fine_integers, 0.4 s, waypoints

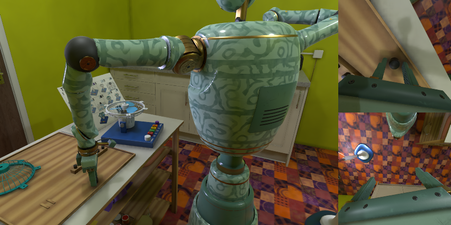R 235 -399 402, 0 0 -100, 57 82 1, 110. L 131 572 23, 0 -1 -100, -98 21 0, 42. Base. Camera -585 618 573, 82 -42 -38, -46 -89 0
23460,-39893,40170,9312,29971,78,11000,13142,57154,2282,19694,-24352,141,4159,0,0,0

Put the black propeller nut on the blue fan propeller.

23390,-39977,40119,9201,30064,222,11000,13142,57154,2282,19717,-24386,68,159,-2,-2,-7
